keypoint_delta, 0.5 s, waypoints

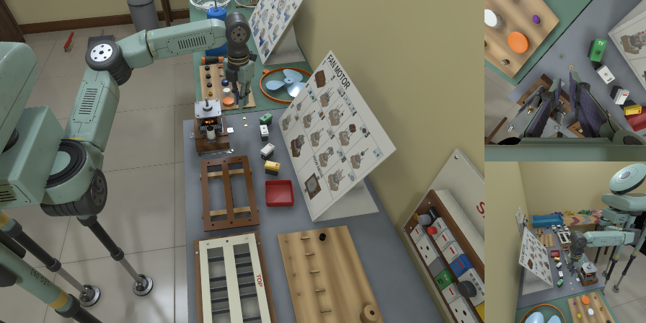R -31 659 848, -1 100 0, 81 0 -59, 14. Base. Camera 770, -3 75 66, 100 4 0

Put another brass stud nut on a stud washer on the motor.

R518576500494499488506499514 B500500500
